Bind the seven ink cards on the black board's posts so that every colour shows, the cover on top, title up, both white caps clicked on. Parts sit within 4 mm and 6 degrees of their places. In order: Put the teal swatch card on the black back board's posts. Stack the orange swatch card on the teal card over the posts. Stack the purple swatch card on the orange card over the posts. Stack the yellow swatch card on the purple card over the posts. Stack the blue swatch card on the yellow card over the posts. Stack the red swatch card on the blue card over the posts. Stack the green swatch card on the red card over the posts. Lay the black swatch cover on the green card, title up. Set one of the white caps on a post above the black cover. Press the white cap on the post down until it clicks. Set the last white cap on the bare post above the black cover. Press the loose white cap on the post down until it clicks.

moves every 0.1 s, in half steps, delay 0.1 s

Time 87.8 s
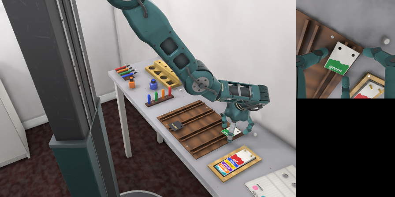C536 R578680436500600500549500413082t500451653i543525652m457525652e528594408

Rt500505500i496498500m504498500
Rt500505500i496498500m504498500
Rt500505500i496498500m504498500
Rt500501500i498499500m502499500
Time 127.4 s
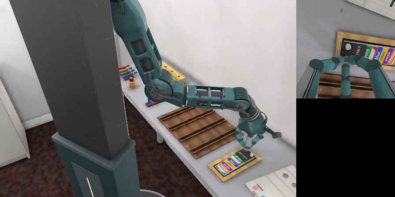C536 R582674411500600500401500485008t500488652i510506652m490506652e500604415

R500504500t500504500i496497500m504497500
R500506500t500504500i495497500m505497500
R497510500t500505500
R497514500t500506497i491495495m509495495
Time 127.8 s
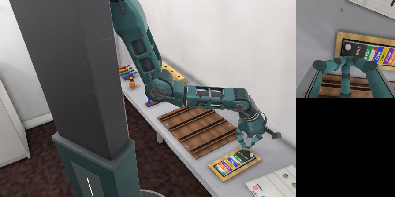C536 R582675411501600500401500485000t500492653i507504654m493504654e500604415

R494520500
R493524502
R493528502t500507497i491495495m509495495
R493530502
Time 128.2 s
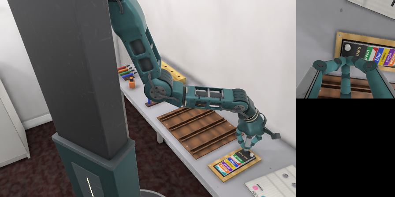C536 R582676411502600499401502486000t500492652i507504652m493504653e500604415

R493532502
R493534502
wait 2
R493530502
R493524502
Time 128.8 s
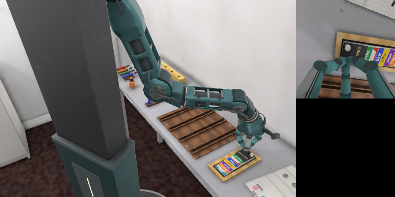C536 R582676411502600499401502486000t500493652i507504652m493504653e501604415

R496512502
R499498501t500506497
R496478502500500500500t500497499i500500498m501500498
R493460502500500494500t500482500i515509500m485509500
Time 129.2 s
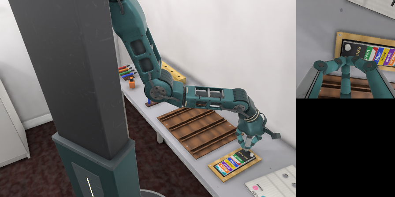C536 R582676411501600499401501485000t500493653i507504653m493504653e500604415

R486450501499500486500t500470501i525515500m475515500
R477448501498500479500t500476500i524514500m475514500
R469450501499500475500t500485499i516509500m484509500
R466450501499500472500
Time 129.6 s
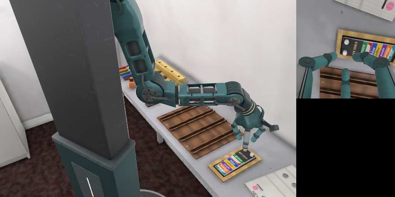C536 R580666411510600499402509485046t500467653i526515652m474515653e491606416

R469456501499500472500
R473464502499500475500
R480474501498500482500
R487484502500500489500
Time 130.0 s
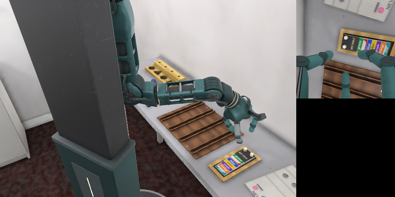C536 R574657412529596498405529485059t500462652i533519652m467519653e475608417

R494492500500500494500
hold
hold
hold
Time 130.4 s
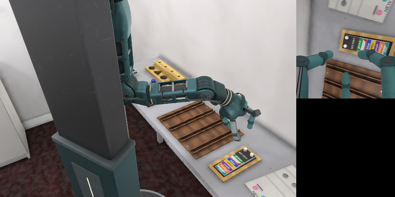C536 R572654412535594497407534485059t500462652i533519652m467519653e470608418

hold
hold
hold
hold
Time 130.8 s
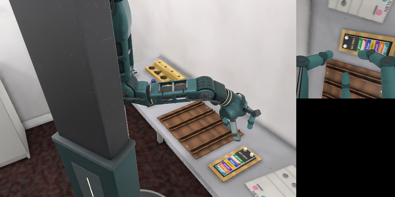C536 R572654412534594497407534485059t500462652i533519652m467519653e470608418

hold
hold
hold
hold
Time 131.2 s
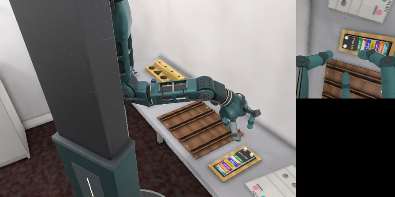C536 R572654412534594497407534485059t500462652i533519652m467519653e471608418

done
